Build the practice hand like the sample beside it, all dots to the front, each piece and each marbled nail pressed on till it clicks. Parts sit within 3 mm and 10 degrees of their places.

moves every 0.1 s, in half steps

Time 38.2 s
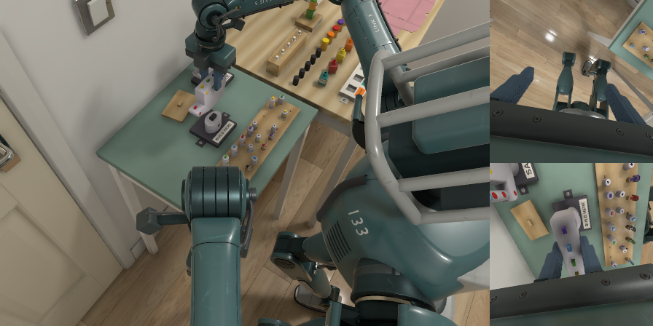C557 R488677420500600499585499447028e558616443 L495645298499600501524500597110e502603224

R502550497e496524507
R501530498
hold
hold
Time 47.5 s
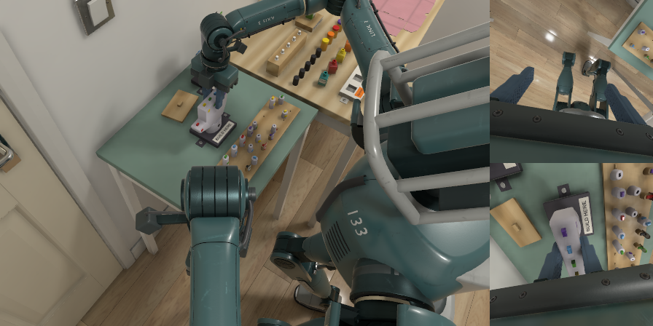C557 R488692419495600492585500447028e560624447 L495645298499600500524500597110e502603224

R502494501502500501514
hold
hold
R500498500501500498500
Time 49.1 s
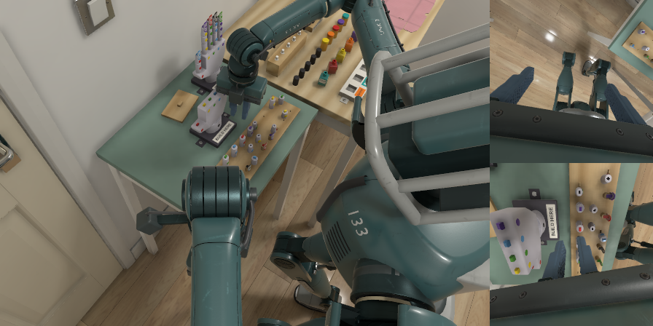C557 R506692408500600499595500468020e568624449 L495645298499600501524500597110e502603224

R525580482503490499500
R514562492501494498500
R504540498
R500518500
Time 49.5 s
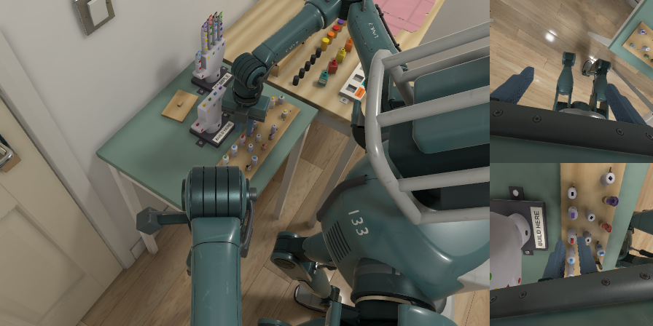C557 R509703406501600500596500471020e566629450 L495645298499600500524500597110e502603224

hold
hold
hold
R499522495
R499540490e489526503
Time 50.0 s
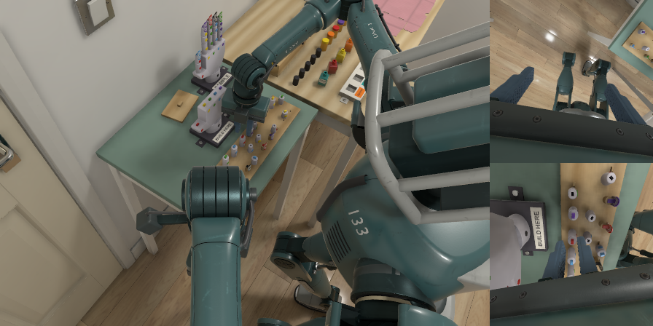C557 R509704406500600500596500471020e566629450 L495645298499600501524500597110e502603224

R500540493500502500500
R501524498
R500510500
hold
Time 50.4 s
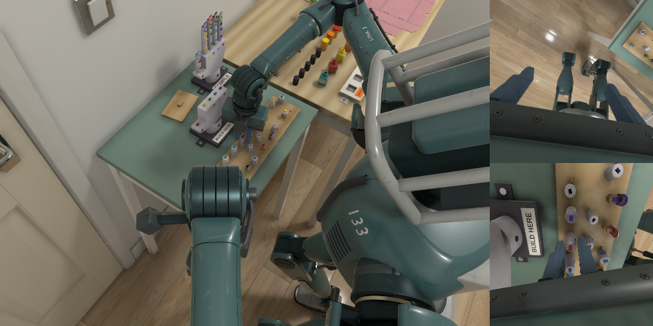C557 R509710405500600500596500470020e564633450 L495645298499600501524500597110e502603224

hold
R500500500500500500480
hold
hold
hold
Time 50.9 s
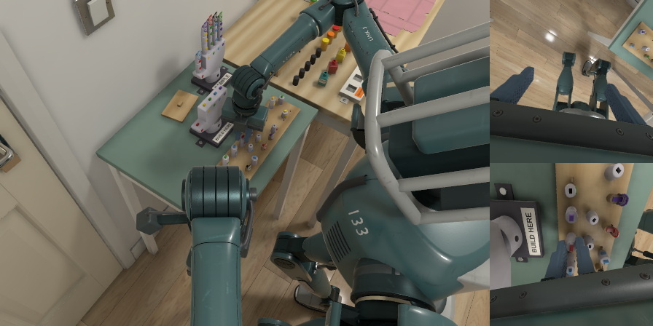C557 R509710405500600500596500470015e564633450 L495645298499600500524500597110e502603224

R500498500
R500484500
R498464499
R494436499
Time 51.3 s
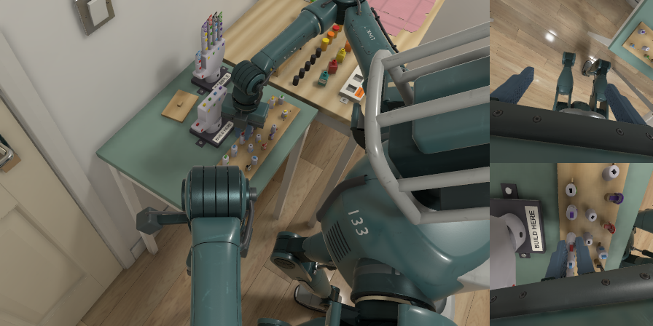C557 R508705405500600500596500470015e565632450 L495645298499600500524500597110e502603224

R487414499
R469402500e492462490
R453400500e475454483
R434408500500502500500
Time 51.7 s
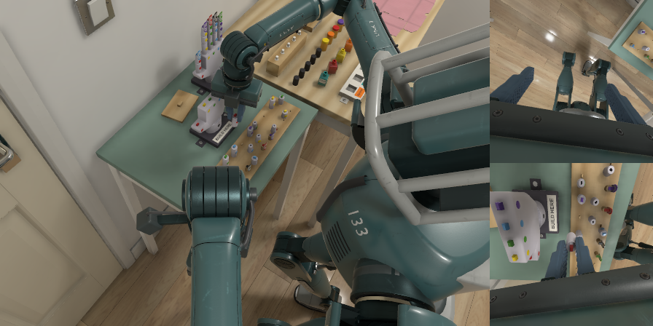C557 R501685405500600500596500471015e563625448 L495645298499600501524500597110e502603225

R421418499
R412434499
R412452499
R427490498
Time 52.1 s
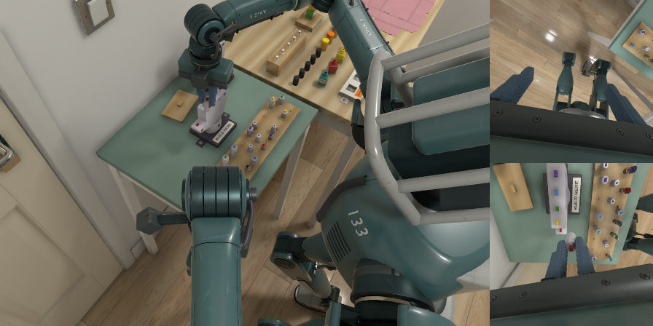C557 R484673405500600500595500470015e551618441 L495645298499600500524500597110e502603225

R449526500
R474548501
R490550501500502500500
R500532500
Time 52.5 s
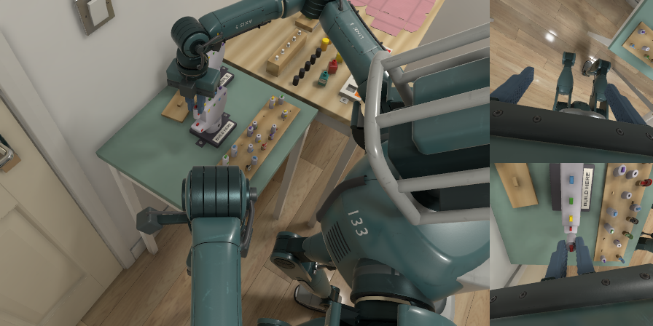C557 R479682405501600500595499469015e545621439 L495645298499600500524500597110e502603225

R500514500
hold
hold
R501508503500506500500
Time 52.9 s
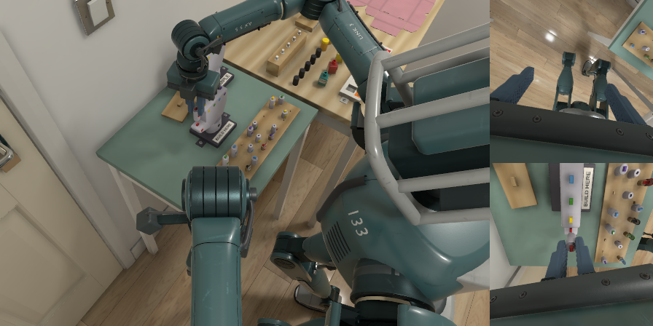C557 R479682405500600500595500469015e544622439 L495645298499600501524500597110e502603224

R501518505500512500500
R501526505500510500500
R501524503
R500518500e500500500
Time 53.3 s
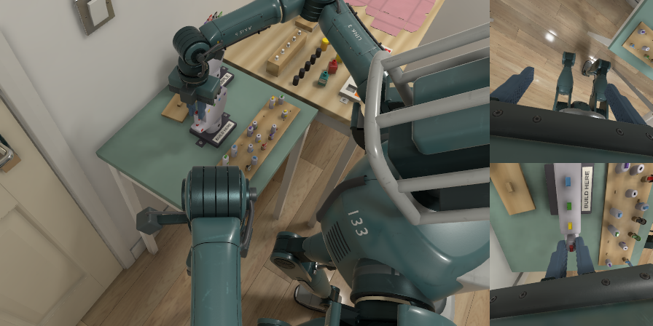C557 R479687405500600500593500464015e544623439 L495645298499600500524500597110e502603224

R500512500
R500512500
R500514500
R500518500
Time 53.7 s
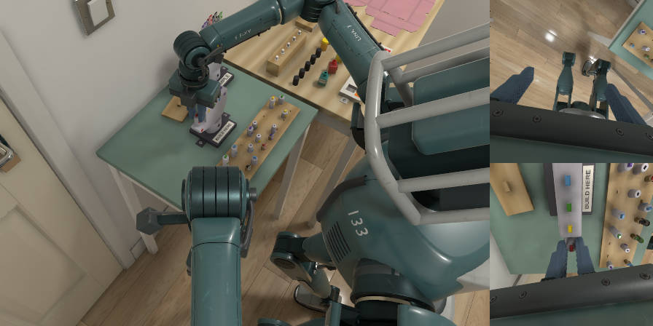C557 R479689405500600500593500464015e544624439 L495645298499600501524500597110e502603224

R500518500
R502526501
R502532501
R502532501
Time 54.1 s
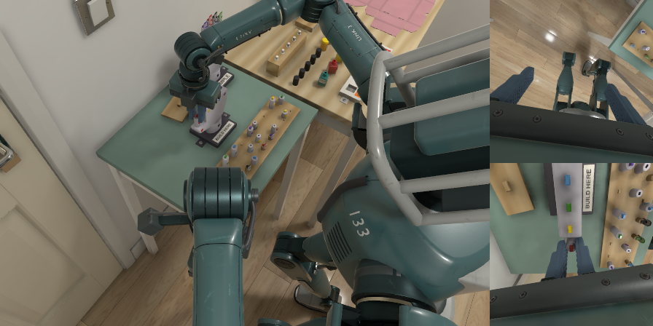C557 R479690405499600500593501464015e544624439 L495645298499600501524500597110e502603225

R502530501
R502520501
R502508501
R502500501
R502492501
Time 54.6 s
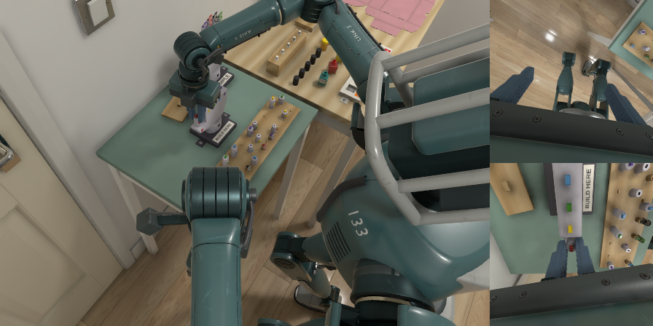C557 R479690405500600500593500464015e544624439 L495645298499600501524500597110e502603224

R502490501
hold
hold
R500490500500500500510
R500490500500500500505
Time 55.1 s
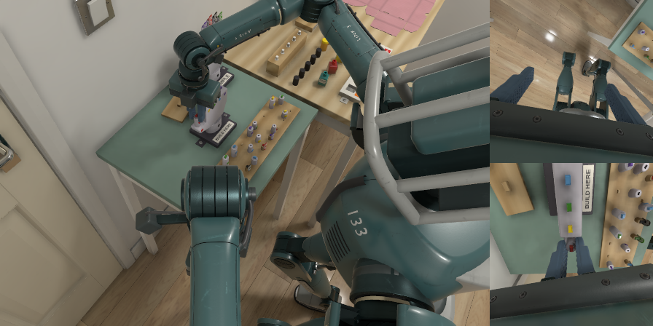C557 R479689405500600500593500464017e544624439 L495645298499600500524500597110e502603225

hold
hold
R500500500
R500486500
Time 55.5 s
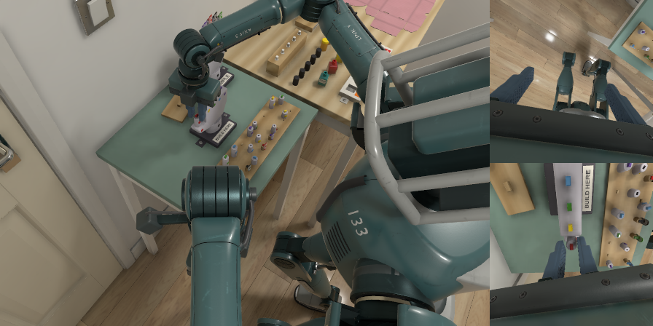C557 R479688405500600500593500464020e544624439 L495645298499600500524500597110e502603225

R503472499500498500500
R511454502500496500500
R524446507500492500500
R550458514500486500500
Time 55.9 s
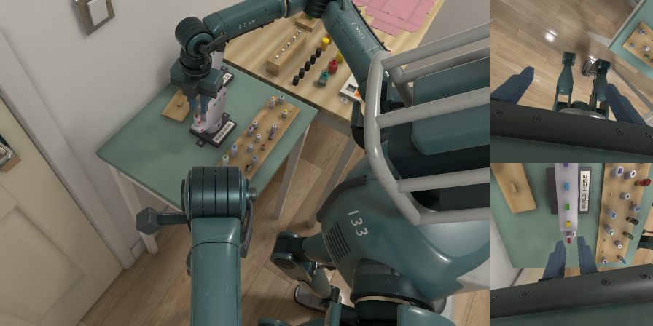C557 R481680406500600500594500466020e547621440 L495645298499600501524500597110e502603225

R573484518500482500500
R589512523500478500500e578514537
R593534523501476498500
R590550521501476498500
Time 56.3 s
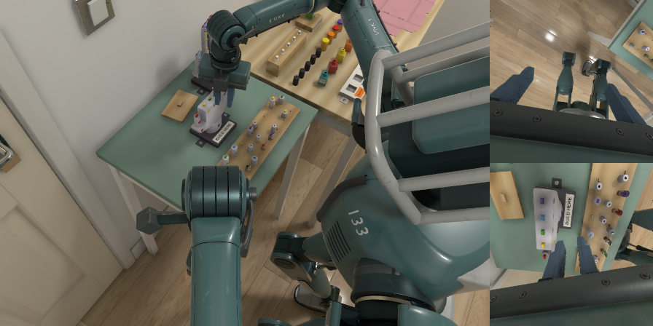C557 R498681410500600500598500481020e563624448 L495645298499600501524500597110e502603224

R584562520501480498500
R569574518500484500500
R553580513500488500500
R531570507500492500500
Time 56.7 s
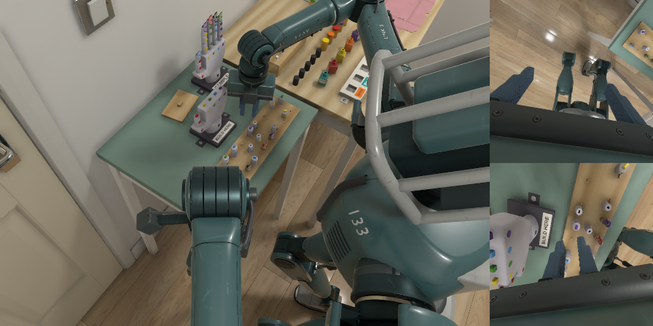C557 R513696414499600500600501493020e576633452 L495645298499600501524500597110e502603224

R512552503
R502528501
R500510500
hold
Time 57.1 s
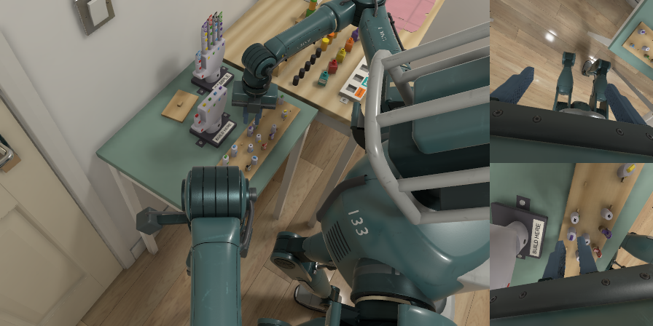C557 R514703414500600500600500495020e577635452 L495645298499600501524500597110e502603224

hold
R500524500
R501548498498498499500
R501558498e487504499
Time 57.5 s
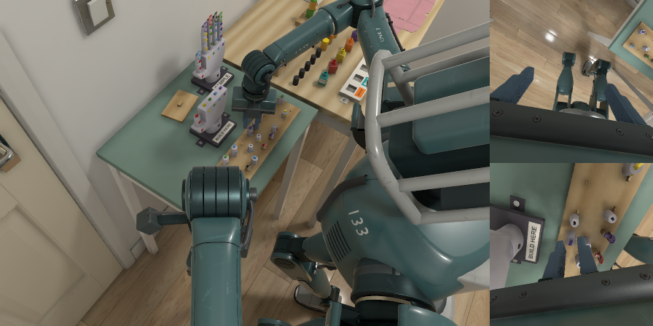C557 R514709414500600499600500495020e576636452 L495645298499600500524500597110e502603224

R500550500
R499534502502500501500
R500520500
hold
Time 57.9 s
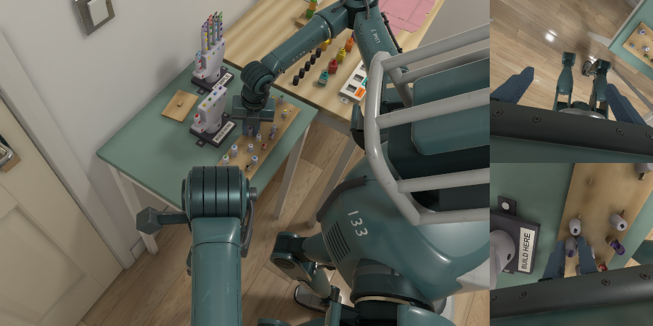C557 R514715414500600500600500496020e574637452 L495645298499600501524500597110e502603225

R500502500
hold
R500500500500500500480
hold
hold
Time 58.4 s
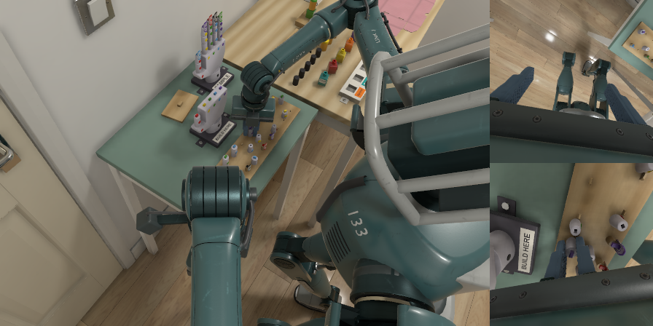C557 R514716414500600500600500495016e574637452 L495645298499600500524500597110e502603225

hold
R500492500
R500476500
R496452502
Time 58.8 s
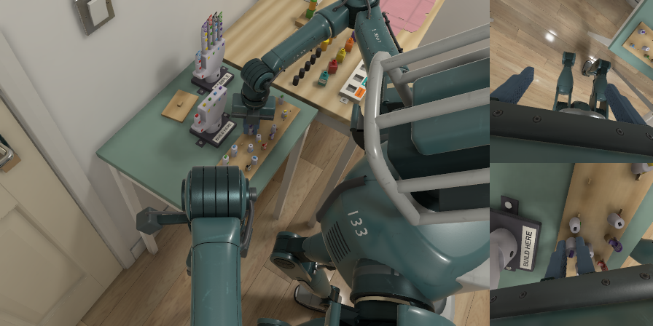C557 R514712414500600500600500496015e575637452 L495645298499600500524500597110e502603225

R490426506
R481408512
R470398519501502498500
R459398526
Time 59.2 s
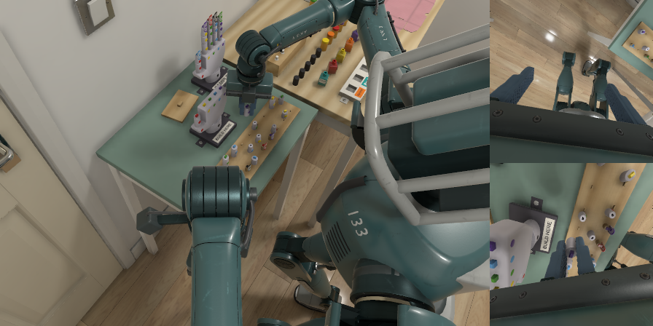C557 R510693417500600500600500495015e576633452 L495645298499600500524500597110e502603225

R448400532
R443408536
R441414537500502500500
R444432534
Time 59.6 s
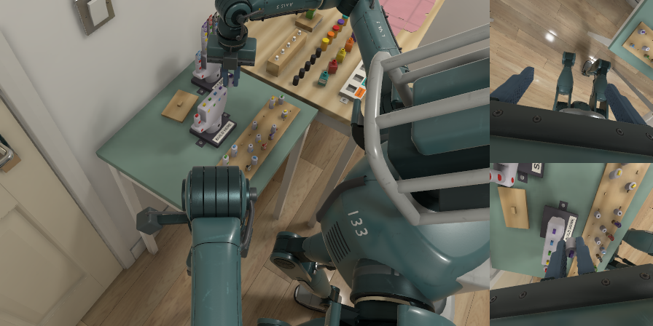C557 R498674424500600500600500494015e569627450 L495645298499600500524500597110e502603225

R455460529
R470494519
R487524511
R498532503
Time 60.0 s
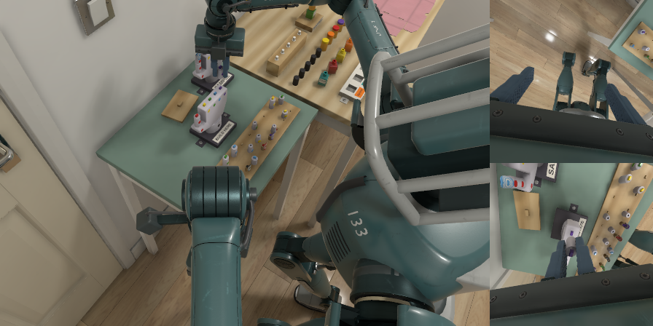C557 R493674428501600500600499494015e564625448 L495645298499600500524500597110e502603225

R500520500
hold
hold
hold
R502510497500502500500
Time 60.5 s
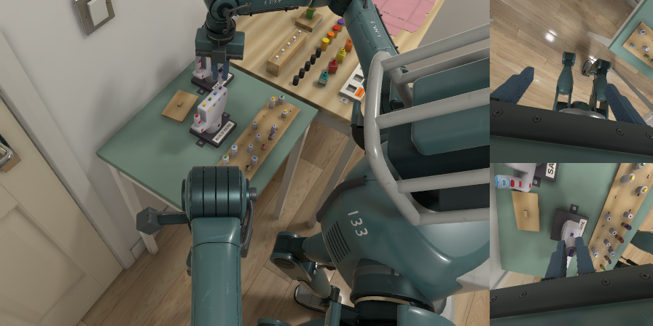C557 R493676427500600500600500494015e564626448 L495645298499600500524500597110e502603225

R501520494500506500500e502498501
R500528496
R501524498
R501520498
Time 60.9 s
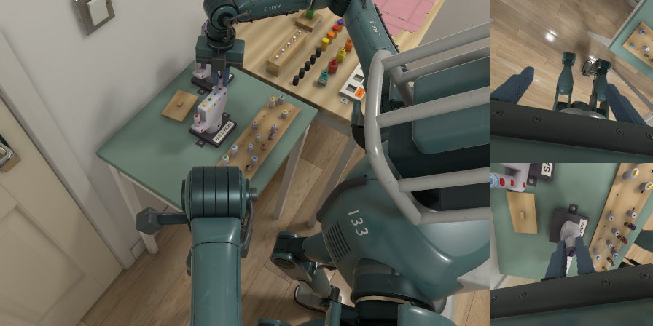C557 R493681427500600500600500491015e564626448 L495645298499600500524500597110e502603224

R500514500
R500512500
R500516500
R500524500
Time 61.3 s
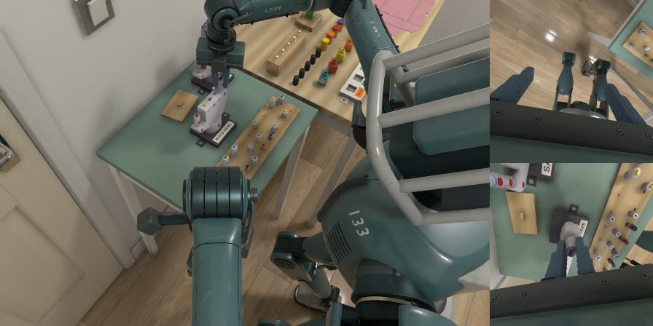C557 R493681427500600501600500491015e564627449 L495645298499600501524500597110e502603224

R500532500
R500540500
R502546501
R502548501
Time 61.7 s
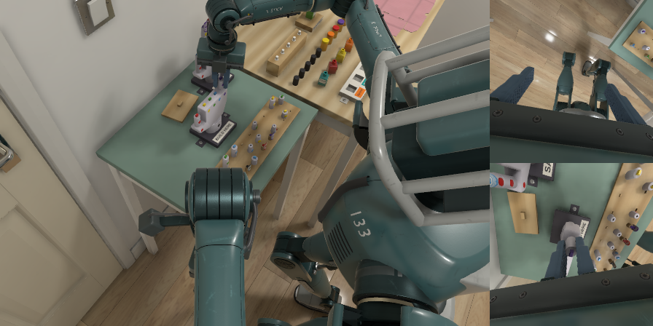C557 R493682426498600501600502491016e564627449 L496645298499600501524500597110e502603224

R502546501
R502534501
R500524500
R500514500
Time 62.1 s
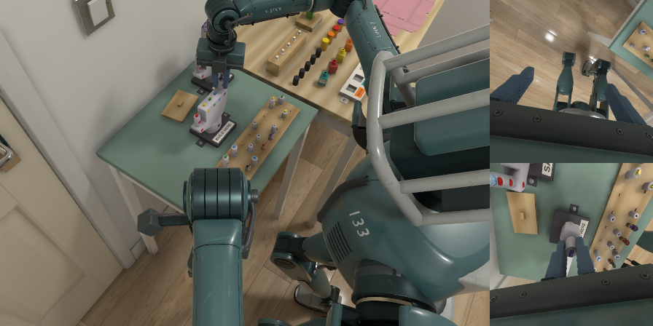C557 R493682426499600501600501491015e564627449 L495645298499600501524500597110e502603224

R500506500
R500504500
hold
hold
R499494502
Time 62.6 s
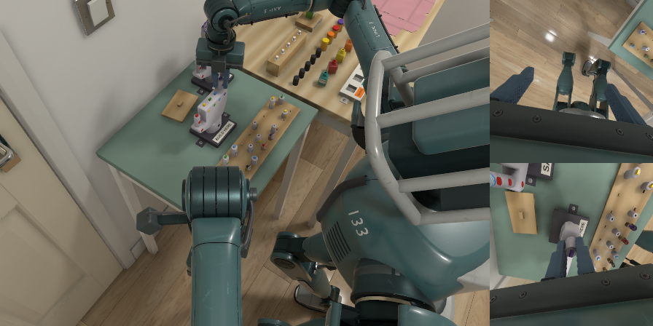C557 R493682426500600500600500491015e564627449 L495645298499600501524500597110e502603224

R499482502
R499468502
R500466500
R500478500
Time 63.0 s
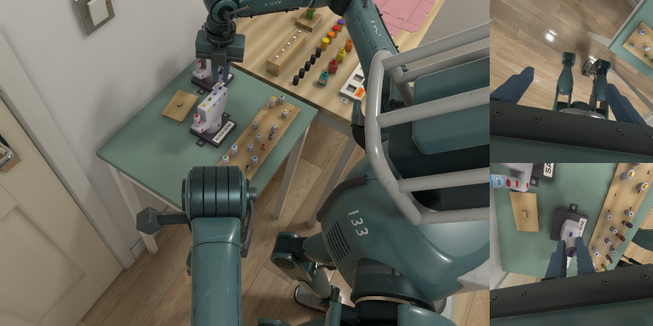C557 R493676427500600500600500491015e564626448 L495645298499600501524500597110e502603224

hold
hold
hold
R498512499
R498522499500498500500
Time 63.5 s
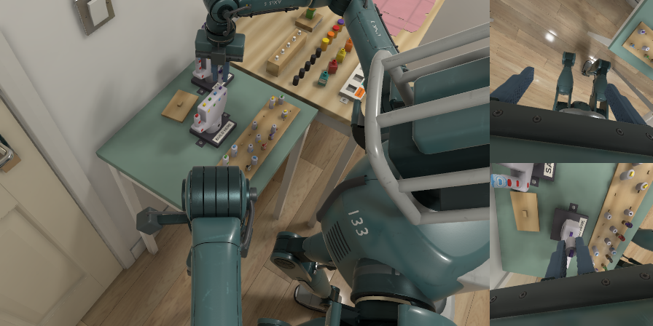C557 R493677427500600500600500492015e564626448 L495645298499600500524500597110e502603225

R500528500
R502528501
R502522501
R500514500
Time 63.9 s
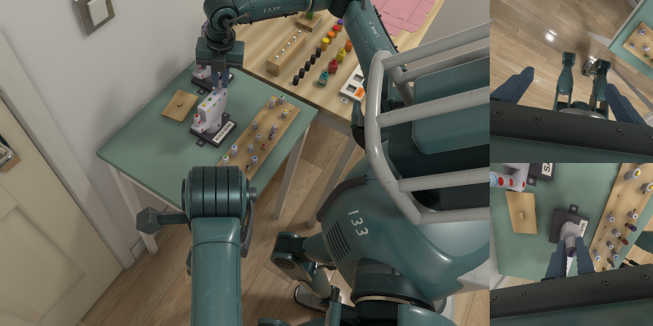C557 R493682427500600500600500492015e564627449 L495645298499600500524500597110e502603224

R500512500
R501514498
R500518500e500500500
R500522500e498498499
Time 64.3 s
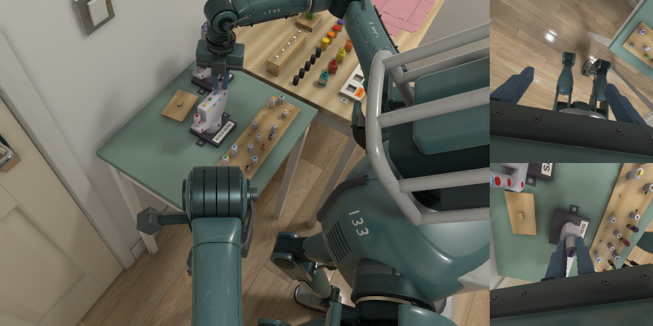C557 R493683427500600500600500492015e564628449 L495645298499600501524500597110e502603225

R501528498
R501534498
hold
hold
R501524498
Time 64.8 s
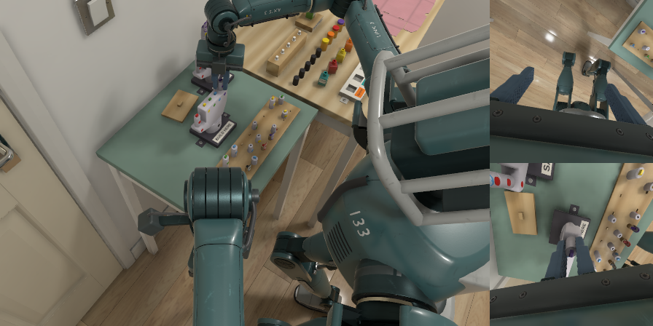C557 R493683427499600500600501492015e564627449 L495645298499600501524500597110e502603224

R501512498
R501502498
R501496498
R501494498500500500500
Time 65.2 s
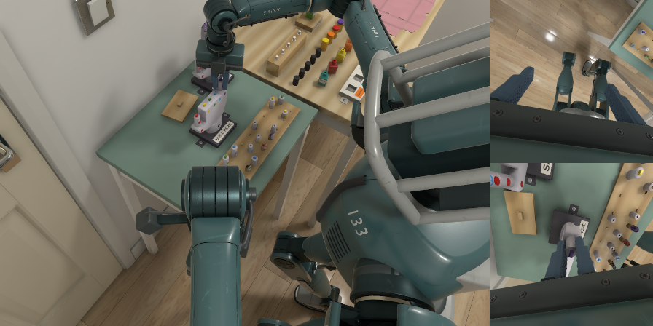C557 R493683427500600500600500492015e564627449 L495645298499600500524500597110e502603224

hold
hold
R501494498500500500510
R501494498500500500505
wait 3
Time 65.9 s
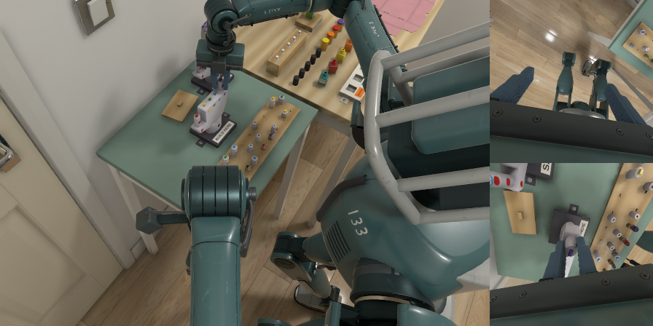C557 R493683427500600499600500492020e564627449 L495645298499600500524500597110e502603225

R500494500
R499490502
R499478502
R499464497500492500500
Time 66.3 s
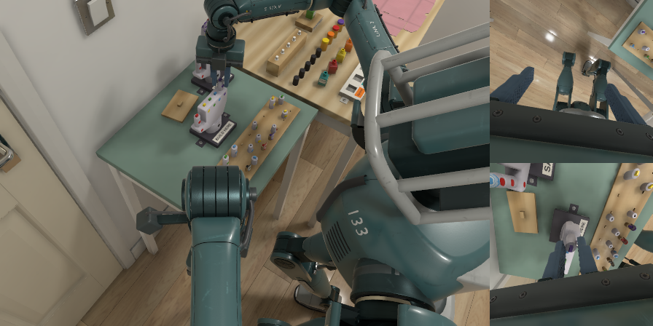C557 R493679427500600500600500493020e564627449 L495645298499600500524500597110e502603224

R502456492500480500500
R506462482500462500500
R510476468501442498500
R513490459501428498500
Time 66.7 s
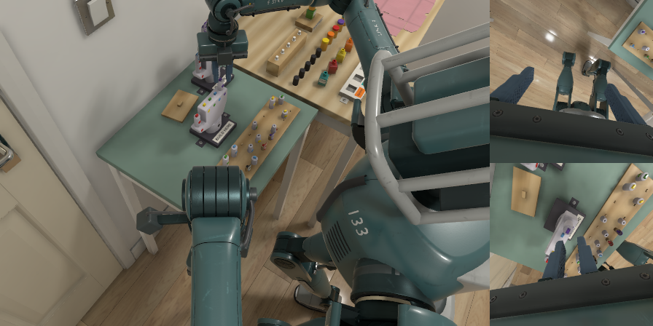C557 R494673422500600500597500525020e564625448 L495645298499600500524500597110e502603224

R516500454500422500500e498498499
R516508454500420500500e498496499
R515512455500418500500
R515516455498418499503
